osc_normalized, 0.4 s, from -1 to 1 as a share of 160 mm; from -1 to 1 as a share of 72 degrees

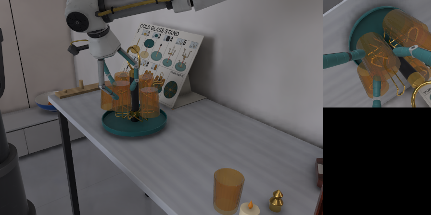R 446 -38 157, 41 -3 -91, 91 -1 41, 53, tips 0 -30 199, 32 19 199, -28 15 199. Base. Camera -291 -473 482, 84 34 -41, 38 -92 1

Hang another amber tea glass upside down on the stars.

[0.003, 0.005, -0.045, 0.000, 0.000, 0.000, 0.57, 0.000, 0.000, 0.000, 0.000, 0.000, 0.000, 0.000, 0.000, 0.000, 0.000, 0.000, 0.000]
